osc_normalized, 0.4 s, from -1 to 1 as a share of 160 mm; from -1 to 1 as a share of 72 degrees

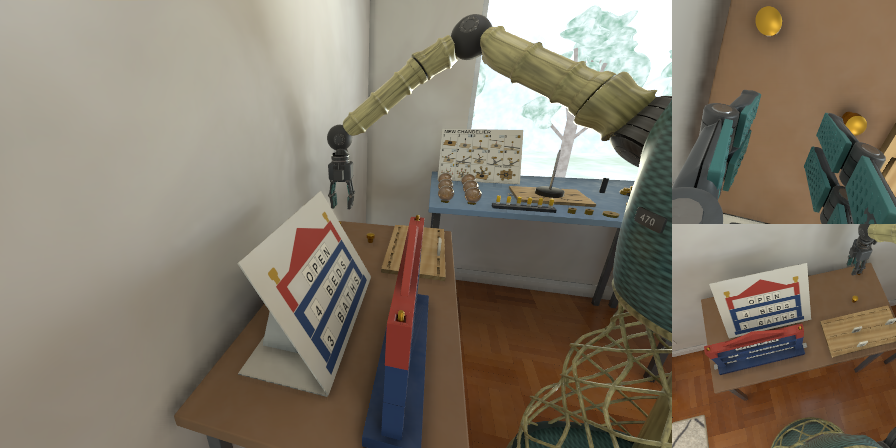R 802 -521 132, -2 0 -100, -99 11 2, 49. Camera 671 581 515, 13 -91 -39, -99 -13 -2

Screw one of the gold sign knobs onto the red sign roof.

[0.150, -0.419, -0.304, 0.000, 0.000, 0.000, 0.13]
